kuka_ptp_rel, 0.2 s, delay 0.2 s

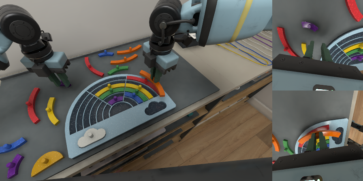R joints 136 27 -107 99 -76 79 -49, 506 -104 83, 0 0 -100, -89 -46 0, 11. L joints 113 46 -78 102 88 -98 48, 519 239 73, 0 -1 -100, -12 -99 1, 24. Torso joints 385. Base. Head -5 53. Camera 197 -6 419, 60 -5 -79, -9 -100 0

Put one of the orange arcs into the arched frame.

R: PTP_REL {A1 -0.39, A2 -1.70, A3 0.66, A4 -1.39, A5 -0.33, A6 0.39, A7 -5.11}
R: GRIP(0.0)
L: PTP_REL {A1 0.32, A2 -0.80, A3 -0.21, A4 -3.16, A5 -0.59, A6 -0.07, A7 -4.14}
